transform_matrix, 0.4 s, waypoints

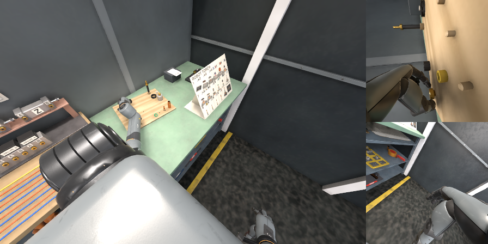R 293 -197 749, 1 1 -100, 100 0 1, 96, tips 17 -13 122, 29 106 123, 6 107 125, -18 107 121. L 307 813 830, -35 75 -56, -85 -51 -15, 19, tips 16 -22 124, 26 -70 125, 6 -44 75, -13 -40 67. Base. Head 40 52. Camera 108 49 1459, 48 40 -78, 64 -77 0
right matrix: -0.001 1.000 0.008 0.293 1.000 0.000 0.007 -0.197 0.007 0.008 -1.000 0.749; gripper: 0.096; thumb: 0.017 -0.013 0.122; index: 0.029 0.106 0.123; middle: 0.006 0.107 0.125; ring: -0.018 0.107 0.121
left matrix: 0.395 -0.849 -0.352 0.307 -0.424 -0.508 0.749 0.813 -0.815 -0.146 -0.561 0.830; gripper: 0.019; thumb: 0.016 -0.022 0.124; index: 0.026 -0.070 0.125; middle: 0.006 -0.044 0.075; ring: -0.013 -0.040 0.067
base: 0.000 0.000 0.000
head: 0.698 0.900

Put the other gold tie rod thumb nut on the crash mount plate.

right matrix: -0.001 1.000 0.008 0.293 1.000 0.000 0.008 -0.197 0.008 0.008 -1.000 0.749; index: 0.029 0.106 0.124
left matrix: 0.473 -0.836 -0.278 0.303 -0.559 -0.529 0.639 0.809 -0.681 -0.147 -0.717 0.835; gripper: 0.023; thumb: 0.016 -0.020 0.124; index: 0.026 -0.074 0.125
